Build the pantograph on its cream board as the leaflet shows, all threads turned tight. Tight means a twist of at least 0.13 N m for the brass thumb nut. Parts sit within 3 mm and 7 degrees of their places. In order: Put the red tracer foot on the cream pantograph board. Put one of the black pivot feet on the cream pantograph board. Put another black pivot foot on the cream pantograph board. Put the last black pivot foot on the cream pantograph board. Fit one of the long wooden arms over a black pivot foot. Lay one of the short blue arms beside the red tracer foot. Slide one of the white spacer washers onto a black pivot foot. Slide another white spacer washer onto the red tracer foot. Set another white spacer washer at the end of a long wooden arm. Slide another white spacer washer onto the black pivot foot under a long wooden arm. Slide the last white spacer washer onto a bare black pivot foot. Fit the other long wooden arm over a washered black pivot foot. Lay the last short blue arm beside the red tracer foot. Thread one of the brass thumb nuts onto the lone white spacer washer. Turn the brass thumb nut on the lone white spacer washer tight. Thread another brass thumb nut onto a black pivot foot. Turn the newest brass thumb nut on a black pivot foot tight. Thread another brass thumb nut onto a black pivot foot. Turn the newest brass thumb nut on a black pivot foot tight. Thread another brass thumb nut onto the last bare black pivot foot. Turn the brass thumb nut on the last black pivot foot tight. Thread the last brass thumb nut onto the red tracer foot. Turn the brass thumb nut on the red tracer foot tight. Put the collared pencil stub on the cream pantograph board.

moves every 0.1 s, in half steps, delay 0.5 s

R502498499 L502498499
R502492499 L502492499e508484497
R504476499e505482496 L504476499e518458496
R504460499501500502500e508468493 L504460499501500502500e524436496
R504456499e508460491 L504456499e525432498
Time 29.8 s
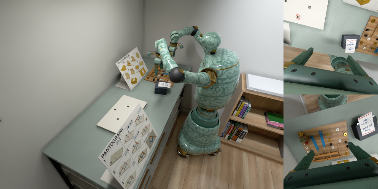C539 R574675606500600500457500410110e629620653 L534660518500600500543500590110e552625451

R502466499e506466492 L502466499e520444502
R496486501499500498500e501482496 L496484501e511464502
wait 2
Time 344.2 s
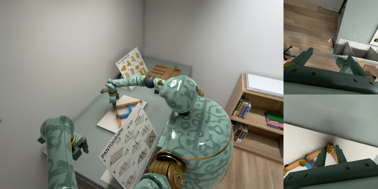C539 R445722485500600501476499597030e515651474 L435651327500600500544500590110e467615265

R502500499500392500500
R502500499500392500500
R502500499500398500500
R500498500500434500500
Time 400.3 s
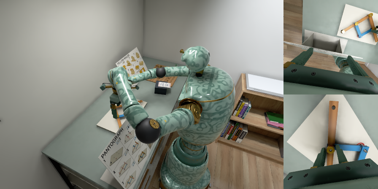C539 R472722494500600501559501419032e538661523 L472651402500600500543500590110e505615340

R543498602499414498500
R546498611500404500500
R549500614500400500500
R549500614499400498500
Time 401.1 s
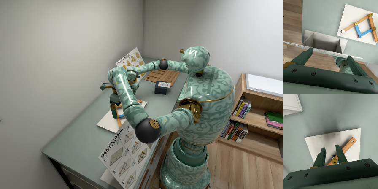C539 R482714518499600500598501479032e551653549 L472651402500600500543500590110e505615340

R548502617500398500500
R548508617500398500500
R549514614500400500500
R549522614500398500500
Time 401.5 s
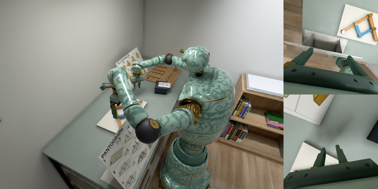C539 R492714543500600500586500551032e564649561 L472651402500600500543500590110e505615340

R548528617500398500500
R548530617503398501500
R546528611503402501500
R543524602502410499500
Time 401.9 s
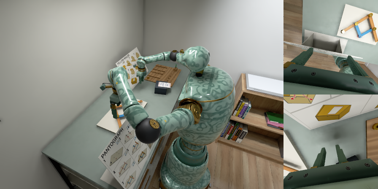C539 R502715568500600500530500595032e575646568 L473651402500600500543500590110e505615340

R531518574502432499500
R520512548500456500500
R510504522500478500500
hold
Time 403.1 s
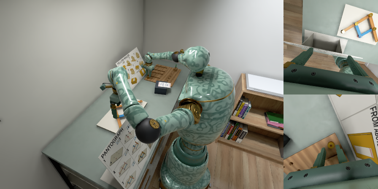C539 R518724607501600501424500564032e578651569 L473651402500600500543500590110e505615340

R500498500
hold
R500502500
R500508500
R499518498501500502500
R500526500
R502528499
R500524500
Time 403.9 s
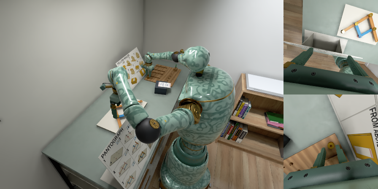C539 R518725607501600501424500565032e577651569 L472651402500600500543500590110e505615340

R500512500
R502504499
R502500499
hold
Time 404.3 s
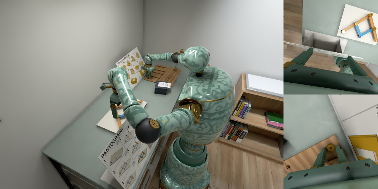C539 R518730606500600501424500564032e577654569 L473651402500600500543500590110e505615340

R500498500500500500468
hold
hold
hold
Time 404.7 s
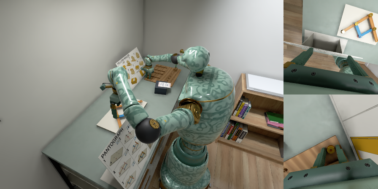C539 R518731606500600501424499565032e576655568 L473651402500600500543500590110e505615340

hold
hold
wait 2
R501486496
R497466486500496500500
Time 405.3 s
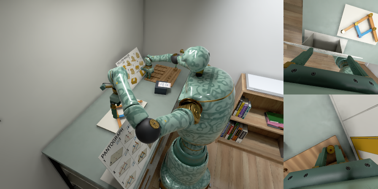C539 R518731607500600501424500565024e576655568 L473651402500600500543500590110e505615340

R492438465500486500500
R486420439500474500500
R479424412500464500500
R472442393499458498500
R470468386499454498500
R469486382499452498500
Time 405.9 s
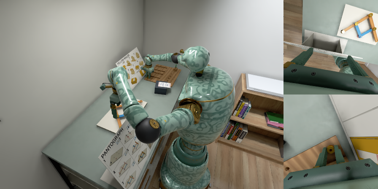C539 R517727605500600501422499563024e579650570 L472651402500600500543500590110e505615340

R470496379498452501500
R470500381498454501500
R468500380498452501500
R469498382500452500500
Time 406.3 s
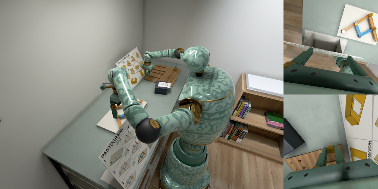C539 R512713586500600501409499540024e582642571 L473651402500600500543500590110e505615340

R469498384500454500500
R471498383500454500500
R471500383497452499500
R471500383498452501500
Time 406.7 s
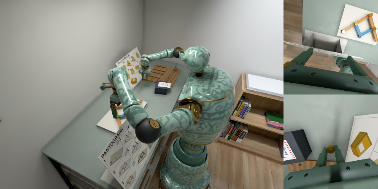C539 R506713561500600501400499507024e575641568 L473651402500600500543500590110e505615341

R469500384500454500500
R469498384500454500500
R469498384500452500500
R472498385498448501500
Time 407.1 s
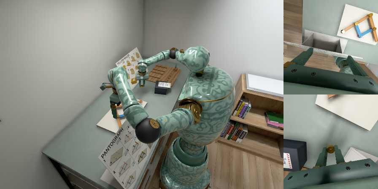C539 R499712536500600501404500473024e563640561 L472651402500600500543500590110e505614341

R471498383498428501500
R469498384500404500500
R469498384501398502500
R470500386501404502500
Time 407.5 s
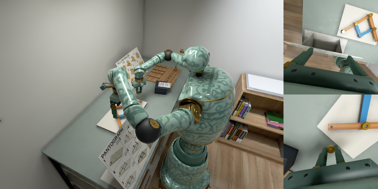C539 R493713512500600501419500442024e550640549 L472651402500600500543500590110e505614341

R475506401500430500500
R479514420500456500500
R488520451498480501500
R494524477
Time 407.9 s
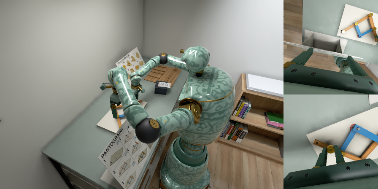C539 R486712488500600500464501407024e539639530 L472651402500600500543500590110e505614341

R498516494
R502506499501500502500
hold
hold
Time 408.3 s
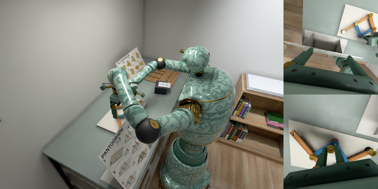C539 R481715468500600501508501400024e533641514 L472651402500600500543500590110e505614341

hold
hold
hold
hold
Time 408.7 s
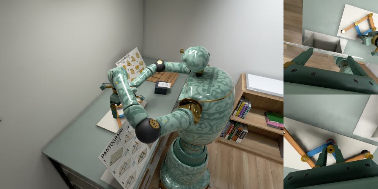C539 R481717467499600500509500400024e533643513 L472651402500600500543500590110e505615340

R501500502
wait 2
R502498499
hold
R502500499
R502506499
R502510499499500498500
R500510500
R500508500
R502506499
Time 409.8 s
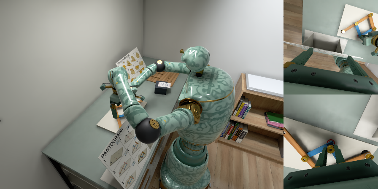C539 R481718467499600500509500400024e533643514 L472651402500600500543500590110e505615340

R502504499
R501504502
R500504500
hold
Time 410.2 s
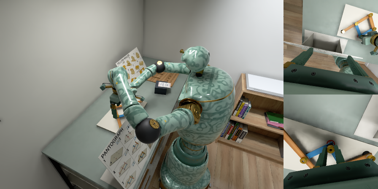C539 R481720467500600500509500400024e533645513 L472651402500600500543500590110e505615340

hold
R500500500498542501500
R500500500498586501500
R500500500500608500500e502516506
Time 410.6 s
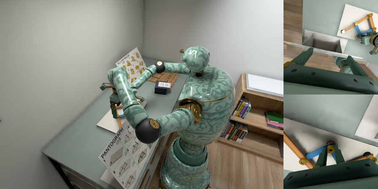C539 R481721467500600500509500400024e533645513 L473651402500600500543500590110e505615340

R500500500500608500500
R500500500500606500500
R502500499500608500500
R502500499500610500500
R502500499500610500500
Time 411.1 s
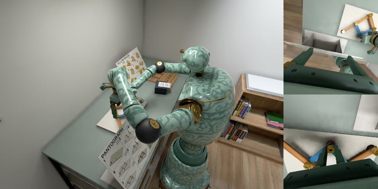C539 R481721467500600499469500405024e533647513 L473651402500600500543500590110e505615340

R500500500500608500500
R500500500500608500500
R503500501500608500500e501520504
R503500501500608500500
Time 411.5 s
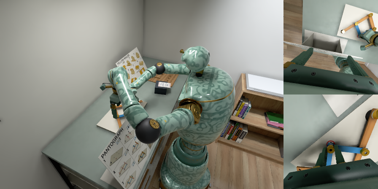C539 R481721467500600500411500454024e533649514 L472651402500600500543500590110e505615340

R502500499500608500500
R502500499500608500500
R502500499500608500500
R502498499499608498500
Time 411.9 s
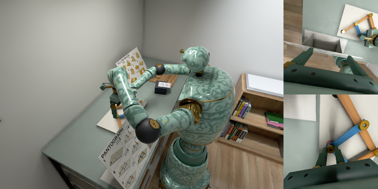C539 R481721467500600500405500530024e534652515 L473651402500600500543500590110e505615340

R502498499499608498500
R502498499500608500500e504522499
R502498499500608500500
R502500499500606500500
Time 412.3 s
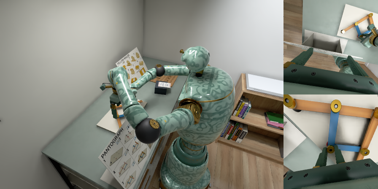C539 R481721467499600500454500589024e534655515 L472651402500600500543500590110e505615340

R502500499500608500500
R502498499500608500500
R502498499498610501500
R502500499498608501500
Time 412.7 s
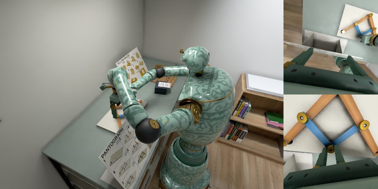C539 R481721467499600500530500596024e535659515 L472651402500600500543500590110e505615340

R500498500500608500500e499502498
R500498500499610498500
R500498500500608500500e500498500
R502498499500606500500
